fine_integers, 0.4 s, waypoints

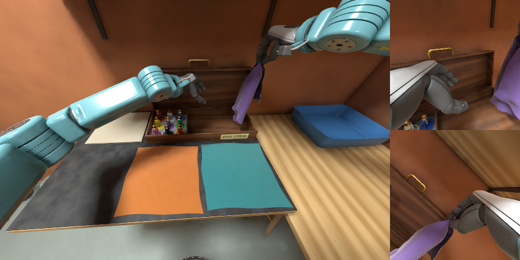R 638 -245 302, 53 6 -84, 84 10 53, 0, tips 15 44 122, 22 53 125, 4 54 124. L 651 -59 181, 20 -66 -73, -96 1 -27, 50, tips 15 -14 124, 21 -80 125, 4 -79 125. Base. Head -3 43. Camera 184 -4 428, 73 -4 -68, -5 -100 0
63818,-24505,30219,18013,20167,5817,0,1501,4351,12243,2162,5314,12453,376,5358,12376,65094,-5881,18055,17730,-19855,9587,5045,1462,-1381,12441,2076,-7952,12519,404,-7901,12537,0,0,0,-508,7499

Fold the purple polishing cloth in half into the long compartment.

61807,-24387,31315,18028,20172,5807,0,1703,5352,11843,2048,4518,12166,404,5222,12310,63995,-7346,15078,16453,-18078,10168,5021,1464,-1449,12394,2072,-7958,12516,408,-7922,12542,-7,4,1,-509,7475
